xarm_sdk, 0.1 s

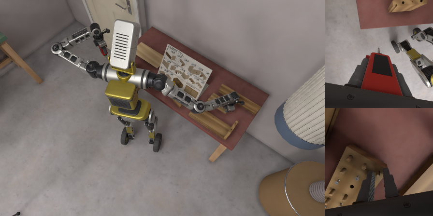R 153 -722 47, 0 0 -100, -94 -34 0, 18. L 308 284 311, 0 0 -100, -68 -73 0, 42. Base. Camera -656 -424 1580, 42 11 -90, 23 -97 -2
right.set_servo_cartesian([152.5, -722.3, 46.8, -179.9, 0.1, -70.4])
right.set_gripper_position(138)
left.set_servo_cartesian([308.3, 284.1, 311.0, 179.7, 0.1, -43.0])
left.set_gripper_position(323)
base.move(0.0, 0.0, 0.0)

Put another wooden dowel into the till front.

right.set_servo_cartesian([152.6, -722.4, 47.1, -179.9, 0.1, -70.3])
right.set_gripper_position(0)
left.set_servo_cartesian([308.2, 284.0, 312.1, 179.7, 0.1, -43.0])
left.set_gripper_position(246)
